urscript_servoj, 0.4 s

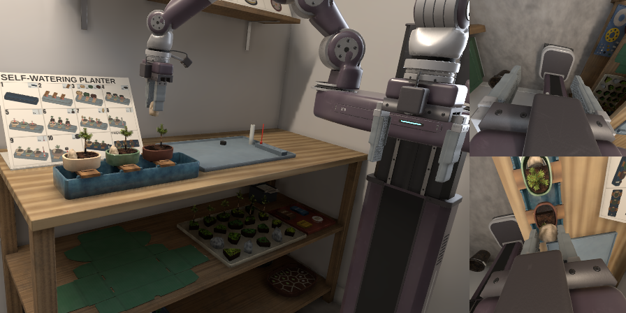R joints 43 40 24 64 -1 49 -43, 428 -536 224, 2 -4 -100, 1 -100 4, 35. L joints -4 6 34 108 0 32 4, 379 167 251, 0 0 -100, 0 -100 0, 94. Torso joints 845. Base. Camera 928 373 380, -65 -71 -27, -75 65 10
servoj([0.7520, 0.7006, 0.4144, 1.1223, -0.0164, 0.8579, -0.7539]) # right
rq_move(160) # right
servoj([-0.0663, 0.0974, 0.5983, 1.8833, -0.0016, 0.5613, 0.0673]) # left
rq_move(0) # left
set_torso([0.845])
set_base([0.000, 0.000, 0.0000])

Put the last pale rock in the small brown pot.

servoj([0.7324, 0.9181, 0.3889, 0.9800, -0.0069, 0.8526, -0.7400]) # right
rq_move(167) # right
servoj([-0.0652, 0.0960, 0.5987, 1.8850, -0.0006, 0.5611, 0.0655]) # left
